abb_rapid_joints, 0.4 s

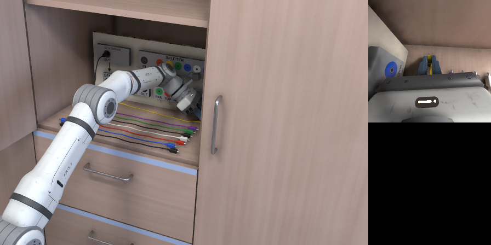R joints 6 49 51 -49 73 87, 777 -236 19, 11 -74 -67, -99 -15 1, 11. Torso joints 316. Base. Camera -530 -619 655, 85 31 -43, 36 -93 5
MoveAbsJ [5.9,48.7,50.8,-48.9,73.1,87.1], vmax, fine, tool0;
g_MoveTo 10.7;
Set_torso [316.0];
Set_base [0.0,0.0,0.0];

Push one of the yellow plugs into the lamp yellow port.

MoveAbsJ [5.5,40.4,61.2,-48.7,63.3,80.9], vmax, fine, tool0;
g_MoveTo 0.0;
Set_base [-0.1,0.0,0.0];
